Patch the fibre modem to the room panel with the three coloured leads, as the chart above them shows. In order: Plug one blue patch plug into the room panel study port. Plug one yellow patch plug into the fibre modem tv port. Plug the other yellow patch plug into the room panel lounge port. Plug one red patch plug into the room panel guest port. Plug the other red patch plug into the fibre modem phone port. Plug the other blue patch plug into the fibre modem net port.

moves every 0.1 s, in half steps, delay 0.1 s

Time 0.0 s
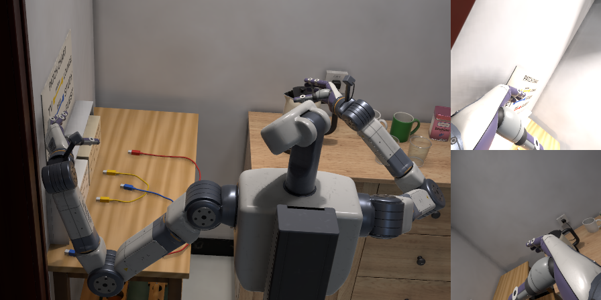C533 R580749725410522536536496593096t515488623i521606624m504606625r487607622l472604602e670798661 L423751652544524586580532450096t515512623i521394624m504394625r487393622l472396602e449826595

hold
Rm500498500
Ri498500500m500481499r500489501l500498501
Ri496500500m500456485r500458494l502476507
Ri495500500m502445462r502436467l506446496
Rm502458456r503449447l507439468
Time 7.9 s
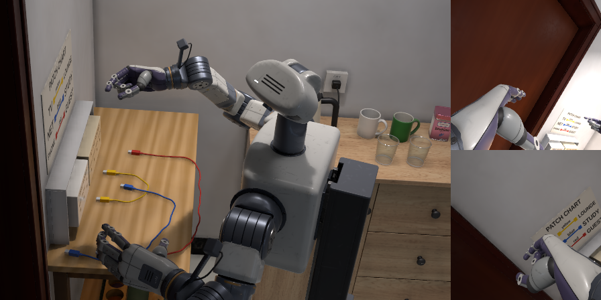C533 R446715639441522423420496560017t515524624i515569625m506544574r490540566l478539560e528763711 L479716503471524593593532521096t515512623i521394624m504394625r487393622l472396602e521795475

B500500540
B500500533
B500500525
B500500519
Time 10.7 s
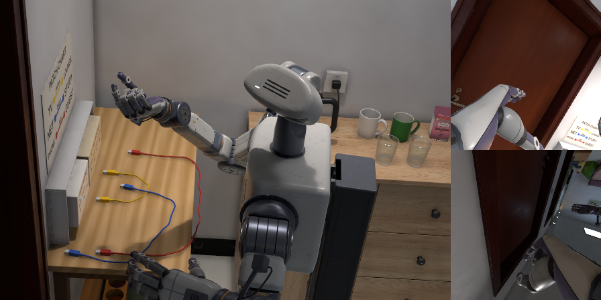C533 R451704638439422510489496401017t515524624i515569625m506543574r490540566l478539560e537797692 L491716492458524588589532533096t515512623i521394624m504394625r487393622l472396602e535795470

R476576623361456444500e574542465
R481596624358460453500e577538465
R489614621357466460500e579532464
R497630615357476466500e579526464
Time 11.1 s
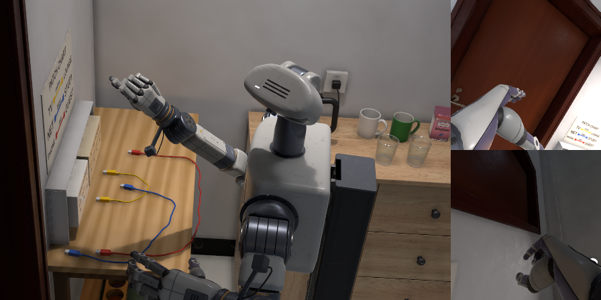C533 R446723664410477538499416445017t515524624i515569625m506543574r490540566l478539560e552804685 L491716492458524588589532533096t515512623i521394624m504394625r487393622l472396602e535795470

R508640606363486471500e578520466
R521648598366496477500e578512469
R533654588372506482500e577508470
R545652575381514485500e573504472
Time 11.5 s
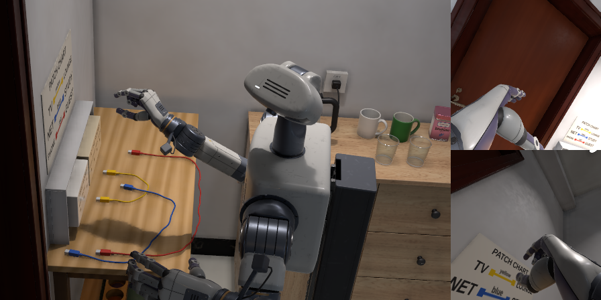C533 R447749682406521528486404524017t515524624i515569625m506543574r490540566l478539560e564807680 L491716492458524588589532533096t515512623i521394624m504394625r487393622l472396602e535795470

R550652560397524481500e560502471
R553646546420530472500e544502473
R554642533435530464500e533502473
R556630519445526462500e529502478
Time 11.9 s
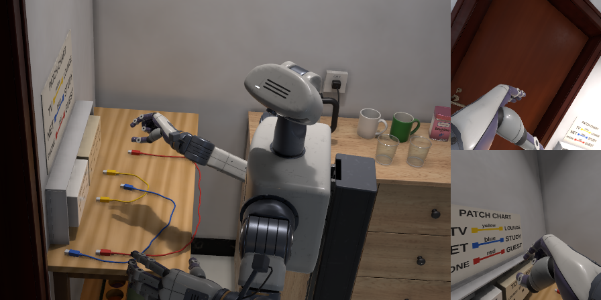C533 R459784695416552514485453587017t515524624i515569625m506543574r490540566l478539560e579807673 L491716492458524588589532533096t515512623i521394624m504394625r487393622l472396602e535795470

R557616506452524466500e525500479
R555598499459522470500e521500484
R551582495466518474500e518500487
R545564493472514477500e514500488
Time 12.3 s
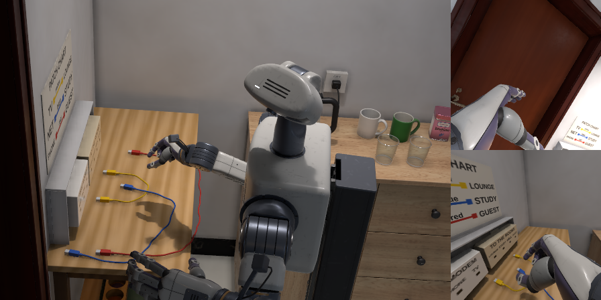C533 R471807696431572506494486599017t515524624i515569625m506543574r490540566l478539560e584807669 L491716492458524588589532533096t515512623i521394624m504394625r487393622l472396602e535795470

R535548492479510481500e511500491
R525532493487506488500e505500494
R514518497493504493500e501500499
hold
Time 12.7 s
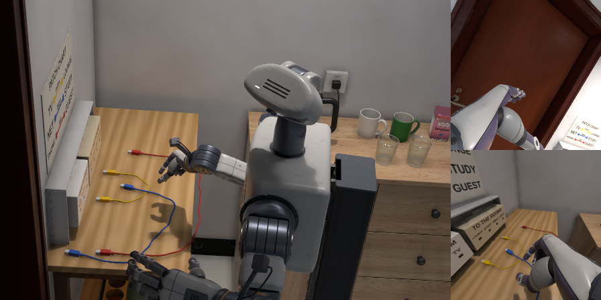C533 R477817694439579500499499600017t515524624i515569625m506543574r490540566l478539560e586807667 L491716492458524588589532533096t515512623i521394624m504394625r487393622l472396602e535795470

hold
hold
R482506519500506500500
R465514541501514501500
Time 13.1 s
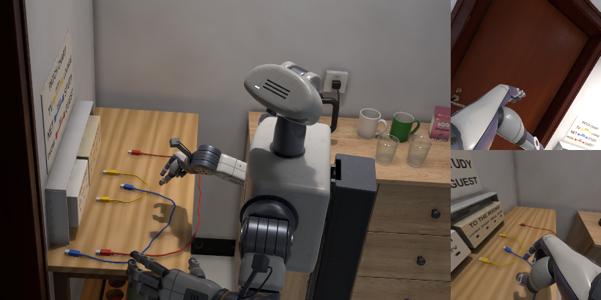C533 R478817694440580500500500600017t515524624i515569625m506543574r490540566l478539560e586807667 L491716492458524588589532533096t515512623i521394624m504394625r487393622l472396602e535795470

R447522563500522503500
R438528573502526504500e418520503
R431532578502528504500e411516505
R433538575502526504500e414512502
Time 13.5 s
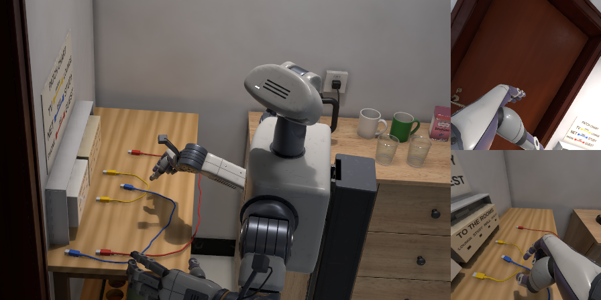C533 R469821706439579508513500599017t515524624i515569625m506543574r490540566l478539560e573811668 L491716492458524588589532533096t515512623i521394624m504394625r487393622l472396602e535795470

R445554553502520504500e433508495
R457570531501512501500
R472570512501506501500
R483554503
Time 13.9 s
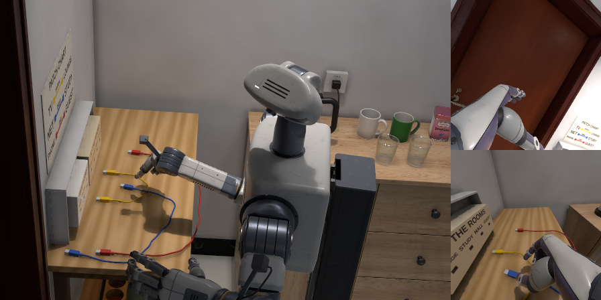C533 R456833718439577517527500596017t515524624i515569625m506543574r490540566l478539560e558813667 L491716492459524588589532533096t515512623i521394624m504394625r487393622l472396602e535795470

R493532499
R497512497500500500500
hold
R500500500
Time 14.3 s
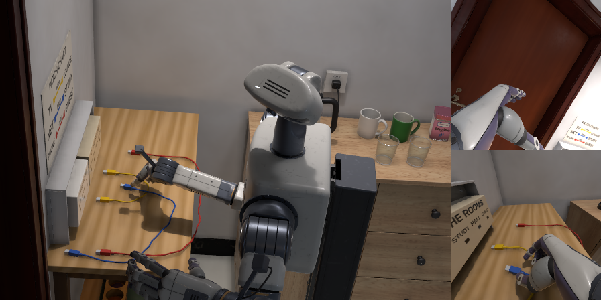C533 R455839718439577518528500596017t515524624i515569625m506543574r490540566l478539560e558813665 L491716492458524588589532533096t515512623i521394624m504394625r487393622l472396602e535795470

hold
R493508502t500504499i500497499
R480524504t501509498i501492498m500500498r500500498l500500499
R473536505499498501500t500504500i500497500m500500499r500500499l501500500
R475536504t501507499i501493499m500500498r500500498l501500498
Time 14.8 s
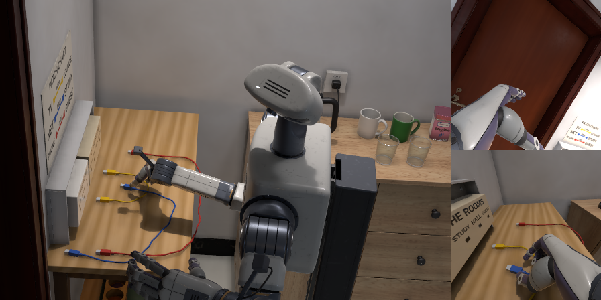C533 R452842718439577518527500596009t515529623i516564624m506543573r490540566l478539559e555814665 L491716492458524588589532533096t515512623i521394624m504394625r487393622l472396602e535795470

R483524503t500501501i500499501m500500501r500500501l500500501e487498505
R493514502t500502501i500498501
Rt499501501i499499501m500500502l500500501
Rt500504500i500496500
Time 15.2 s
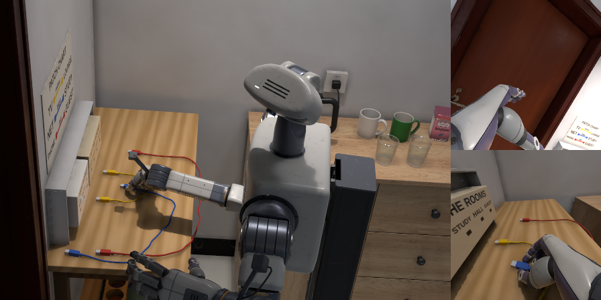C533 R449846719438577517527500596006t515532624i516563626m506543574r490540566l478539560e553813665 L491716492458524588589532533096t515512623i521394624m504394625r487393622l472396602e535795470

Rt500505500i501494500
Rt500501500i500498500
Rt500506498i501493498m500500499r500500499l500500499
Rt501513495i502487495m500500497r500500497l501500497
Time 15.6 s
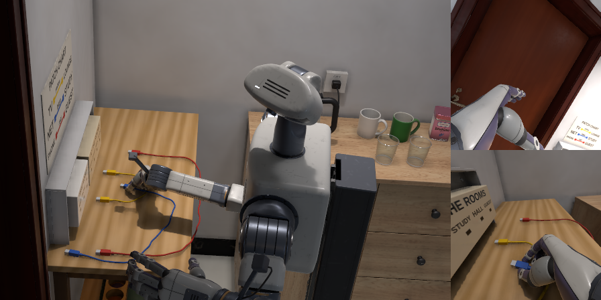C533 R449846719438577517527500596004t515533625i516560626m506543574r490540566l479539560e553813665 L491716492458524588589532533096t515512623i521394624m504394625r487393622l472396602e535795470

R499492501500498500500t502518493i503484493
R493474505500496500500m500500497r500500497l501501497
R481456515500492500500t502518494i503484494m500500497r500500497l501500497
R464446527499484499500t502517495m500500497
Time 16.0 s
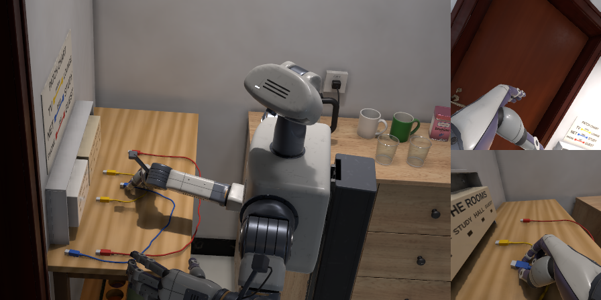C533 R449843719438577516525500597001t515535624i516559625m506544571r490540563l479540556e552813667 L491716492458524588589532533096t515512623i521394624m504394625r487393622l472396602e535795470

R453442536499478499500i502483494m500500497r500500497l500500498
R449440540497474500500e473468565
R450446536499476501500m500500497r500501497l500500498e474468560
R459458527499482501500
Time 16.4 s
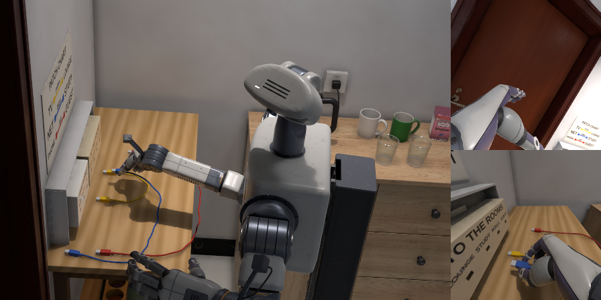C533 R439832726436577506510501599001t515535624i516559625m506544568r490540560l479540554e547807679 L491716492458524588589532533096t515512623i521394624m504394625r487393622l472396602e535795470

R465474514500488500500m500500497r500501498l500501498
R469486507
R477496501m500501497r500501499
R489500500
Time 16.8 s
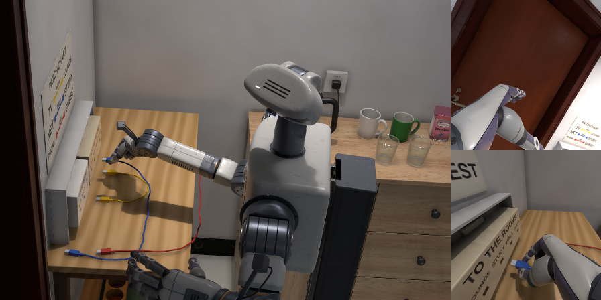C533 R432827729436577501503501600002t515535624i516559625m506544565r490541557l478540552e541805682 L491716492458524588589532533096t515512623i521394624m504394625r487393622l472396602e535795470

Rt502517494r499501499l500501499
hold
hold
Rr500502499
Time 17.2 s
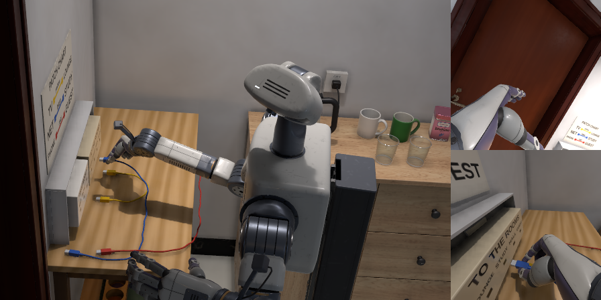C533 R432827729436577501503501600002t515535624i516559625m507545563r490542556l478541551e541805682 L491716492458524588589532533096t515512623i521394624m504394625r487393622l472396602e535795470

hold
hold
R494500497506498500500
R486500495510496501500
R483500495
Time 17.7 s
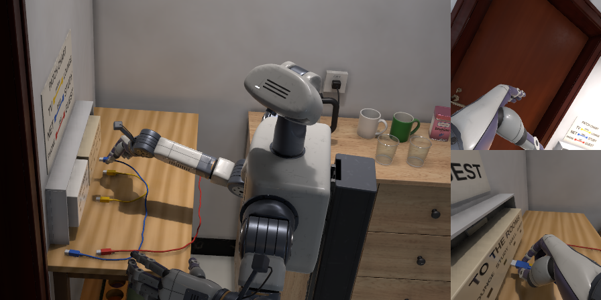C533 R430827729436577503502498600002t515535624i516559625m507545563r490543556l478541551e541805681 L491716492458524588589532533096t515512623i521394624m504394625r487393622l472396602e535795470

R484500499503498500500
R489500500
R490500499
R492500500
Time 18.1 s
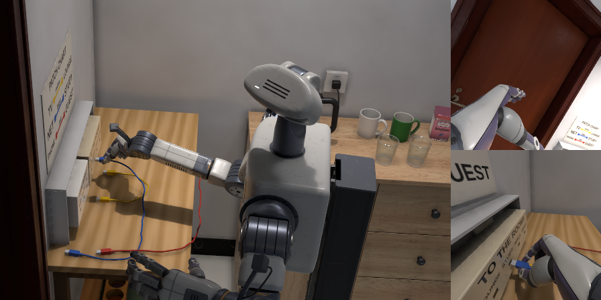C533 R428827728436577503501497600002t515535624i516559625m507545563r490543556l478541551e538805681 L491716492458524588589532533096t515512623i521394624m504394625r487393622l472396602e535795470

R490500499
R490500499
R491500497
R494500497
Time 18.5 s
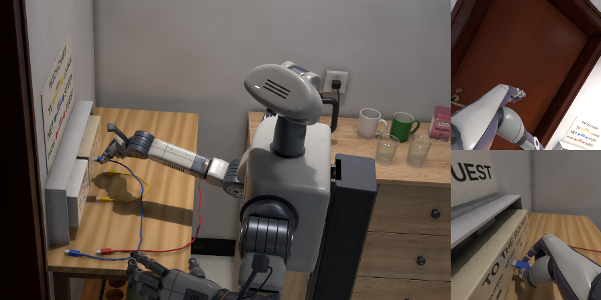C533 R426827728436577503501497600002t515535624i516559625m507545563r490543556l478541551e537804681 L491716492458524588589532533096t515512623i521394624m504394625r487393622l472396602e535795470

hold
hold
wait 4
R493502496t503520492i504479492
R488502492t505531485i506469484m500500501r500499501l500500501
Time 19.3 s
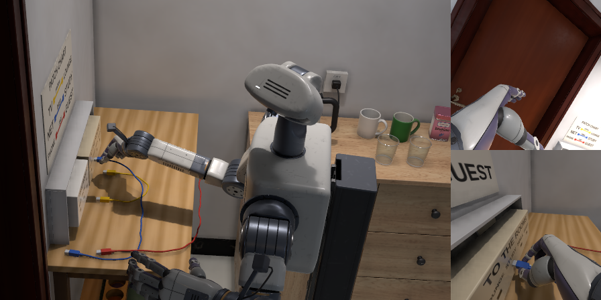C533 R426827728436577503501497600002t515535624i516559625m507545563r490543556l478541551e536804681 L491716492458524588589532533096t515512623i521394624m504394625r487393622l472396602e535795470

R484500491t506535482i507465481
R481500488i506463480
R481502488m500500499r500501499l501500500
R478502488i508464480
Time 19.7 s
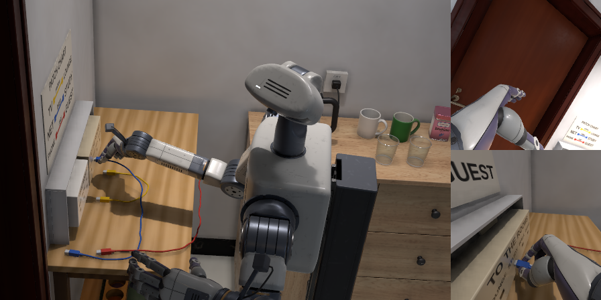C533 R425827728436577504502497600000t515537624i516560626m507545563r490542557l478541552e535804680 L492716492458524588589532533096t515512623i521394624m504394625r487393622l472396602e535795470

R475502488
R473502488
R473502491t505533483
hold
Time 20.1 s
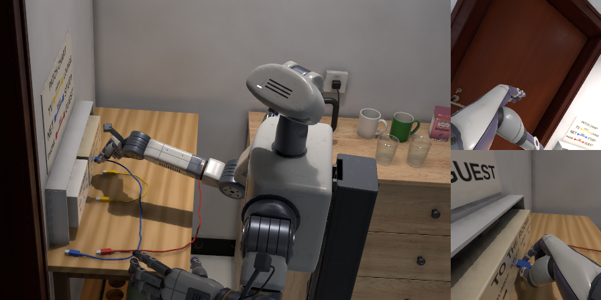C533 R423827728437577504503496600000t514538623i515561626m507545562r490543556l478542551e533804679 L492716492458524588589532533096t515512623i521394624m504394625r487393622l472396602e535795470

R486502495
R491502497
R491502497
hold
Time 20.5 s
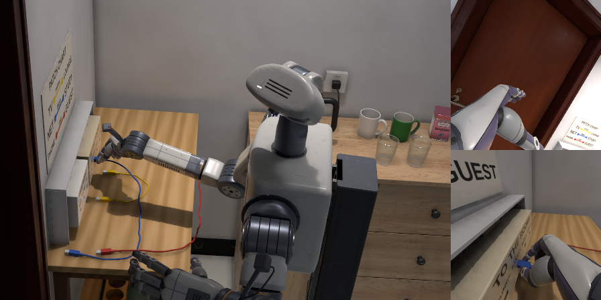C533 R423827728436577504502497600000t513538623i515561626m507545562r490543556l478542551e533804679 L492716492458524588589532534096t515512623i521394624m504394625r487393622l472396602e535795470

hold
R497502497
R504500498
R504500498e512498508
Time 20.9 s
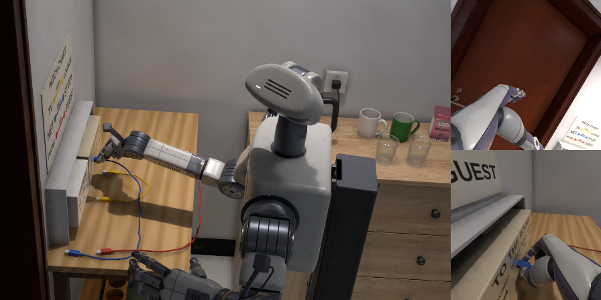C533 R424827728436577503501497600000t514538623i515561626m507545562r490543556l478542551e534804680 L491716492458524588589532534096t515512623i521394624m504394625r487393622l472396602e535795470

hold
R499500499
R494500497t503526488i506471486
R496500499t501509497i502490497
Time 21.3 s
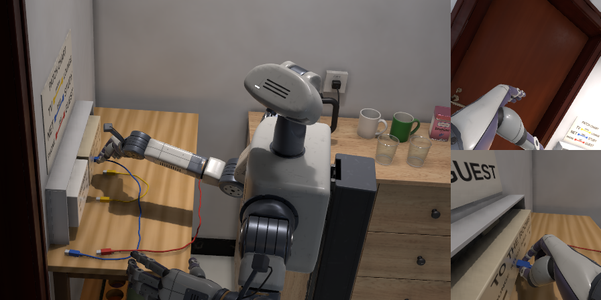C533 R424827728436577503501497600000t514538623i515561626m507545562r490543556l478542551e534804680 L491716492458524588589532533096t515512623i521394624m504394625r487393622l472396602e535795470

R499500499t500499500i500501500
Rt501497500i500503500
R501498499t500495500i499504500
R511480497t501487500i500509499m500499505r500498503l500499502
